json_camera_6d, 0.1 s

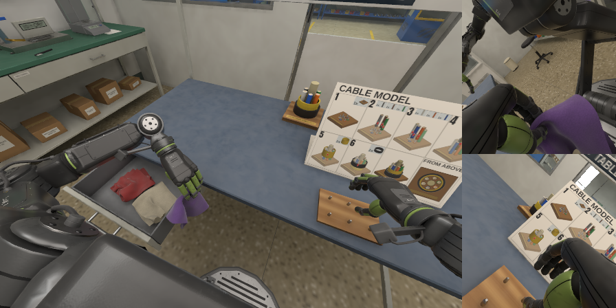R 342 119 457, 3 38 92, 8 -92 38, 43, tips 15 18 124, 21 76 125, 4 76 125, -12 76 122, -28 78 109. L -136 122 520, 17 78 61, -64 -38 66, 0, tips 16 -45 122, 20 -59 125, 4 -60 124, -13 -56 122, -27 -58 109. Base. Head 22 48. Camera 1318, 0 -67 -74
{"right": {"position": [0.342, 0.119, 0.457], "rotation": [-0.996, -0.062, 0.058, 0.079, -0.922, 0.379], "gripper": 0.043, "thumb": [0.015, 0.018, 0.124], "index": [0.021, 0.076, 0.125], "middle": [0.004, 0.076, 0.125], "ring": [-0.012, 0.076, 0.122], "little": [-0.028, 0.078, 0.109]}, "left": {"position": [-0.136, 0.122, 0.520], "rotation": [-0.748, 0.501, -0.436, -0.643, -0.383, 0.664], "gripper": 0.000, "thumb": [0.016, -0.045, 0.122], "index": [0.020, -0.059, 0.125], "middle": [0.004, -0.060, 0.124], "ring": [-0.013, -0.056, 0.122], "little": [-0.027, -0.058, 0.109]}, "base": [0.000, 0.000, 0.000], "head": [0.384, 0.837]}

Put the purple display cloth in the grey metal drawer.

{"right": {"position": [0.342, 0.119, 0.457], "rotation": [-0.996, -0.062, 0.058, 0.079, -0.922, 0.379], "gripper": 0.042, "thumb": [0.015, 0.017, 0.124], "index": [0.021, 0.076, 0.125], "middle": [0.004, 0.076, 0.125], "ring": [-0.013, 0.076, 0.122], "little": [-0.028, 0.077, 0.109]}, "left": {"position": [-0.140, 0.132, 0.532], "rotation": [-0.756, 0.503, -0.419, -0.633, -0.399, 0.663], "gripper": 0.000, "thumb": [0.017, -0.059, 0.116], "index": [0.020, -0.048, 0.121], "middle": [0.004, -0.055, 0.122], "ring": [-0.013, -0.056, 0.122], "little": [-0.027, -0.058, 0.109]}, "base": [0.000, 0.000, 0.000], "head": [0.384, 0.837]}
